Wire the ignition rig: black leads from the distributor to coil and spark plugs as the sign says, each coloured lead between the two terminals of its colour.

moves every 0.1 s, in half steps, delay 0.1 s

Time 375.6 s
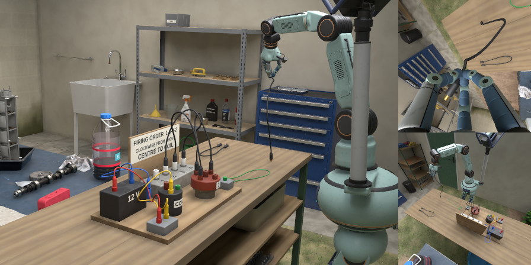C514 R588552771512590542402517490000t500486648i505502649m495502649e631497676

R478484427506456472500
R480488431506458472500
R478490433504458473500
R478490433506456472500
R481492434507458474500
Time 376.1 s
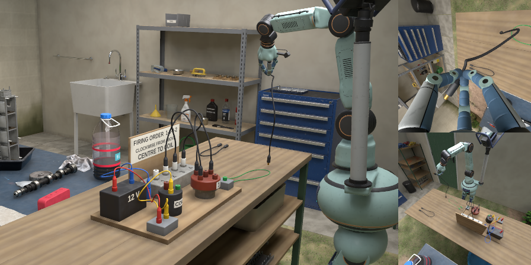C514 R582548752515583553422543455000t500486648i505502649m495502649e637493663

R481492434507456474500
R482492436509456473500
R482492438510458475500
R482492438511456474500
R484492437511456474500
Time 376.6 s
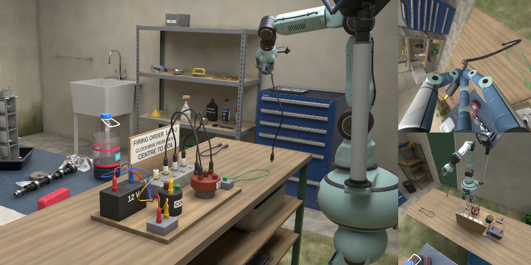C514 R577545735511574566459564435000t500486648i505502649m495502649e646491655

R484492437512456476500
R483492440512456476500
R484494442514456475500t500523487i471484477m529484476
R484494442517456476500
R486494441517458478500
